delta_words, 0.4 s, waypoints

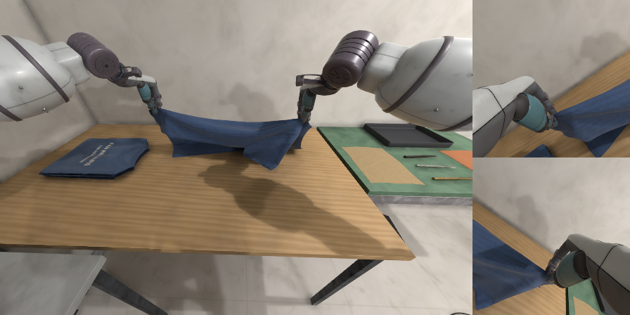R 255 247 562, 8 98 16, 6 -17 98, 0, tips 23 55 153, 30 71 155, 6 56 152. L -338 243 646, 2 98 18, -10 18 -98, 0, tips 21 -49 154, 29 -70 155, 5 -65 155. Base. Head 2 38. Camera 474, 0 62 79, 100 0 0

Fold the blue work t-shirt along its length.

R up 82 near 12 tipaway 4 ccw 1t502528487i499480492m500495498 L left 5 up 79 near 37 tipaway 4 ccw 1t504467486i500520491m502511494 B500500500
